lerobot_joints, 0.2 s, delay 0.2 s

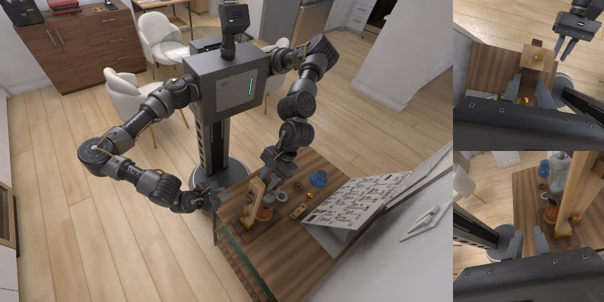R joints 88 65 -99 108 -43 36 -131, 458 -255 209, -7 80 -59, 100 9 -1, 24. L joints 125 -14 -123 69 -34 44 -72, 557 -149 347, 2 -34 -94, -100 -8 0, 33. Torso joints 715. Base. Camera 795 -466 953, -54 34 -77, 52 86 2
{"right_j1.pos": 87.6, "right_j2.pos": 65.3, "right_j3.pos": -98.8, "right_j4.pos": 108.4, "right_j5.pos": -42.7, "right_j6.pos": 36.2, "right_j7.pos": -130.6, "right_grip.pos": 22, "left_j1.pos": 124.9, "left_j2.pos": -13.6, "left_j3.pos": -123.4, "left_j4.pos": 68.6, "left_j5.pos": -33.9, "left_j6.pos": 43.6, "left_j7.pos": -71.7, "left_grip.pos": 30, "t1.pos": 714.7, "forward.pos": 0.0, "left.pos": 0.0, "turn_left.pos": 0.0}

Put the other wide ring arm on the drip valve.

{"right_j1.pos": 87.6, "right_j2.pos": 65.3, "right_j3.pos": -98.8, "right_j4.pos": 108.4, "right_j5.pos": -42.7, "right_j6.pos": 36.2, "right_j7.pos": -130.6, "right_grip.pos": 22, "left_j1.pos": 125.0, "left_j2.pos": -13.1, "left_j3.pos": -123.3, "left_j4.pos": 69.2, "left_j5.pos": -33.8, "left_j6.pos": 43.4, "left_j7.pos": -71.8, "left_grip.pos": 41, "t1.pos": 714.7, "forward.pos": 0.0, "left.pos": 0.0, "turn_left.pos": 0.0}
